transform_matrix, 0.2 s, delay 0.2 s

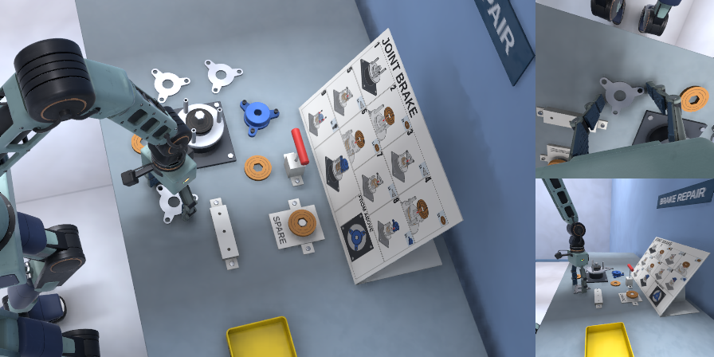R 397 42 837, 0 0 -100, -51 86 0, 92. Base. Camera 278 -641 2384, 19 39 -90, 96 -25 9
matrix: -0.863 -0.505 0.003 0.397 -0.505 0.863 0.002 0.042 -0.004 0.000 -1.000 0.837; gripper: 0.092
base: 0.000 0.000 0.000

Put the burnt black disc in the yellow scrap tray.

matrix: -0.884 -0.468 0.011 0.400 -0.468 0.884 0.002 0.046 -0.011 -0.003 -1.000 0.879
